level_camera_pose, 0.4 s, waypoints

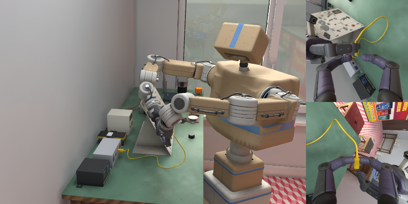R 70 602 1300, 41 65 -65, 33 -76 -56, 5, tips 0 -12 128, 0 10 129. L 44 597 1296, -10 68 73, 37 71 -60, 21, tips 0 19 130, 0 -19 130. Base. Camera 785, 0 33 95, 100 -1 0
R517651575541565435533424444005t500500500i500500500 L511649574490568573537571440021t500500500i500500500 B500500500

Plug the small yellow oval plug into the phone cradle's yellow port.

R513649577539567436533425442000t500518486i500471477 L509643566489568573537571440021
